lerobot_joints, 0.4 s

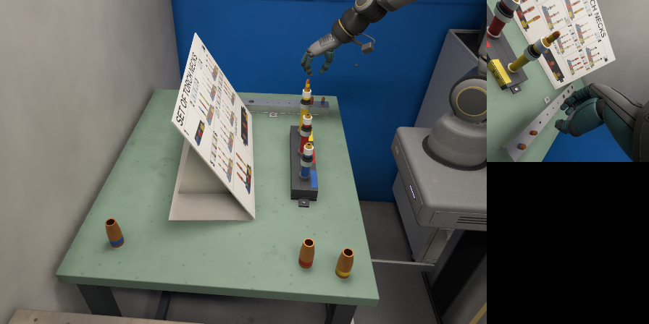R joints 40 -3 0 127 41 26 -86, 391 -215 162, 2 -28 -96, 99 14 -2, 18, tips 13 24 104, 20 55 106, 5 55 105. Torso joints 569. Base. Camera 506 747 627, 7 -76 -64, -100 -9 0
{"j1.pos": 40.0, "j2.pos": -3.5, "j3.pos": -0.2, "j4.pos": 127.4, "j5.pos": 40.9, "j6.pos": 26.3, "j7.pos": -86.2, "grip.pos": 22, "thumb_x.pos": 12.7, "thumb_y.pos": 24.3, "thumb_z.pos": 104.2, "index_x.pos": 19.7, "index_y.pos": 54.8, "index_z.pos": 105.8, "middle_x.pos": 5.4, "middle_y.pos": 54.8, "middle_z.pos": 104.9, "t1.pos": 568.6, "forward.pos": 0.0, "left.pos": 0.0, "turn_left.pos": 0.0}

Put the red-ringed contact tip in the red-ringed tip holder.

{"j1.pos": 46.4, "j2.pos": 21.8, "j3.pos": -7.5, "j4.pos": 106.9, "j5.pos": 49.6, "j6.pos": 55.8, "j7.pos": -113.0, "grip.pos": 22, "thumb_x.pos": 12.9, "thumb_y.pos": 24.2, "thumb_z.pos": 104.2, "index_x.pos": 19.7, "index_y.pos": 54.8, "index_z.pos": 105.9, "middle_x.pos": 5.4, "middle_y.pos": 55.1, "middle_z.pos": 104.9, "t1.pos": 568.6, "forward.pos": 0.0, "left.pos": 0.0, "turn_left.pos": 0.0}
